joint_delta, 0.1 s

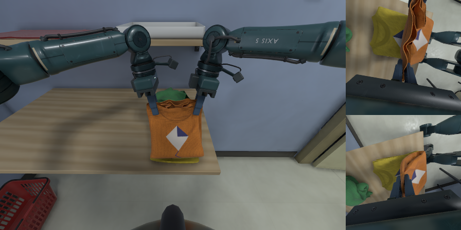R joints 115 26 -109 84 -55 82 -37, 481 -79 942, -11 18 -98, -99 1 12, 8. L joints 105 24 -93 82 114 -90 -32, 480 57 942, -12 -17 -98, -99 2 12, 7. Torso joints 266. Base. Head 0 38. Camera 116 0 1206, 79 0 -62, 0 -100 0

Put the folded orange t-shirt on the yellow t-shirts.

R474481498451506514473499 L481481496451502491476499 B500500500 E500500
